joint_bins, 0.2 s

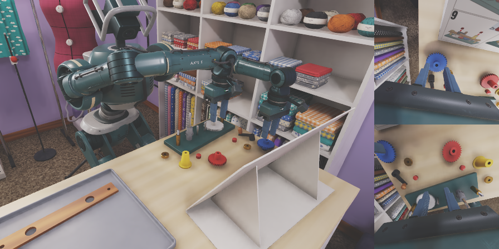R joints 115 1 -102 68 117 -89 -102, 482 48 123, 1 1 -100, -24 -97 -1, 37. L joints 101 6 -101 29 105 -94 5, 641 148 72, 0 -2 -100, -30 -95 1, 35. Torso joints 278. Base. Camera 843 -606 520, -52 69 -51, 78 62 4

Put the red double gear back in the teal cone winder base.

119 142 124 125 120 130 123 86 128 128 128 127 128 128 128 81 128 128 128 128
